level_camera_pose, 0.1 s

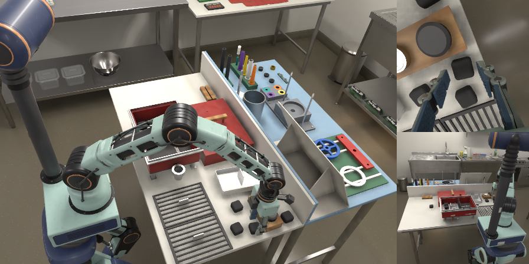R 281 1090 641, 0 100 0, 22 0 -98, 54. Base. Camera 1940, 4 70 71, 100 -6 0
R570773410500600500522500402054 B500500500

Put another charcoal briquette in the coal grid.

R570775410501600500521500402054
